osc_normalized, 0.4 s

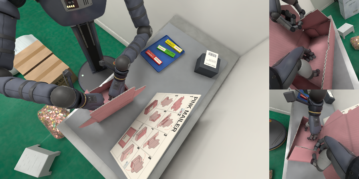R 509 -117 979, -5 -24 -97, 16 96 -25, 0, tips 15 35 107, 20 52 105, 6 45 63, -11 44 57, -22 42 51. L 475 -1 875, 0 -1 -100, -72 69 -1, 44, tips 14 -19 124, 21 -77 125, 4 -78 125, -13 -78 121, -28 -80 109. Camera 716 -47 1617, -28 21 -94, 44 90 7

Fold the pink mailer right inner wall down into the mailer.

[0.001, -0.005, 0.008, -0.007, -0.012, 0.014, 1.00, -0.002, 0.015, 0.009, 0.008, -0.044, -0.021, 0.000, 0.000, 0.000, 0.000, 0.000, 0.000, 0.000, 0.000, 0.000, 0.028, -0.013, 0.094, -0.008, -0.018, 0.003, -0.07, 0.008, 0.012, -0.001, 0.000, 0.000, 0.000, 0.000, 0.000, 0.000, 0.000, 0.000, 0.000, 0.000, 0.000, 0.000]
